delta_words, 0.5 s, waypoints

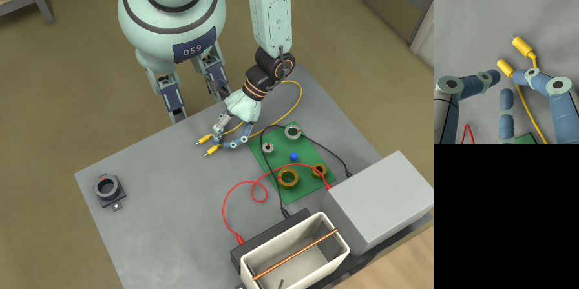R -39 995 564, -54 71 -44, 55 70 46, 18, tips 0 -18 146, 14 8 146, -15 9 146. Base. Camera 1028, -4 87 48, 100 5 0

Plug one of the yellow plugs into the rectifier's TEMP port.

R left 7 down 18 near 6 tipaway 0 open 2t500499501i501500501m499501501 B500500500
